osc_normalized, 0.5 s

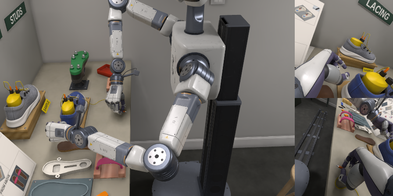R 369 -6 19, -19 7 -98, 36 93 0, 0, tips 18 35 106, 19 51 108, 6 44 68, -9 40 61, -21 40 55. L 633 164 96, 28 -87 -41, -96 -23 -17, 4, tips 15 -33 124, 16 -60 125, 7 -43 74, -10 -40 66, -21 -39 60. Base. Camera 272 1180 870, -2 -84 -54, -100 3 -1

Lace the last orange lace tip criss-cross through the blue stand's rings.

[0.118, -0.052, 0.156, 0.164, -0.038, -0.295, 0.99, 0.000, 0.000, 0.000, 0.000, 0.000, 0.000, 0.000, 0.003, -0.006, -0.006, 0.011, -0.013, -0.003, 0.005, -0.008, 0.003, -0.038, 0.234, 0.174, 0.029, -0.017, 0.91, 0.000, 0.000, 0.000, 0.000, 0.000, 0.000, 0.000, 0.000, 0.000, 0.000, 0.000, 0.000, 0.000, 0.000, 0.000, 0.000, 0.000, 0.000]
